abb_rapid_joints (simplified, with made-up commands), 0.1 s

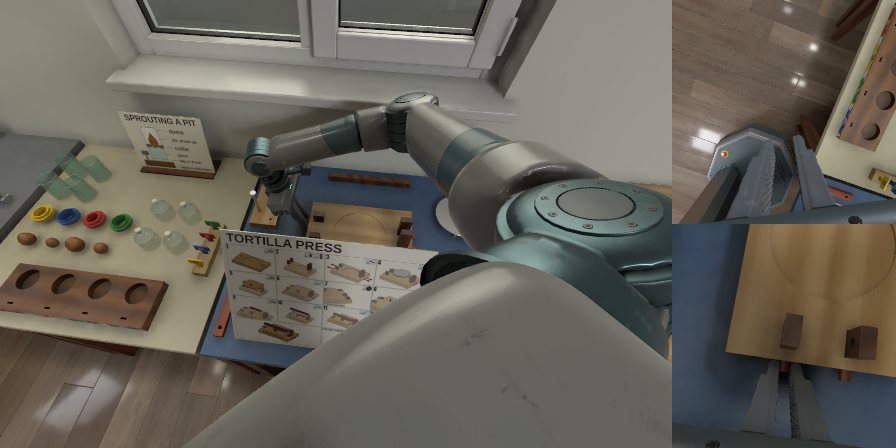R joints 62 34 -89 89 -110 93 11, 547 -250 23, -21 -22 -95, -73 69 0, 13. L joints 95 78 -83 134 99 -98 132, 404 390 348, 0 0 -100, 96 -26 0, 23. Torso joints 768. Base. Head -37 57. Camera 112 -40 740, 43 -33 -84, -60 -80 0
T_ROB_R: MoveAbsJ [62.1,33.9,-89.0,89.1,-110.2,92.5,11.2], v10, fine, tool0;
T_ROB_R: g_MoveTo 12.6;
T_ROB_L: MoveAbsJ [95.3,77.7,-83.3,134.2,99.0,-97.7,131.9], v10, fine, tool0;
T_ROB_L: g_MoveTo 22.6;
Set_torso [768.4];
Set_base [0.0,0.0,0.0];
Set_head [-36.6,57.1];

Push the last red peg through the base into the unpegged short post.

T_ROB_R: MoveAbsJ [62.0,34.0,-89.1,89.3,-110.3,92.5,11.2], v20, fine, tool0;
T_ROB_R: g_MoveTo 0.0;
T_ROB_L: MoveAbsJ [95.3,77.7,-83.3,134.3,99.1,-97.7,132.0], v10, fine, tool0;
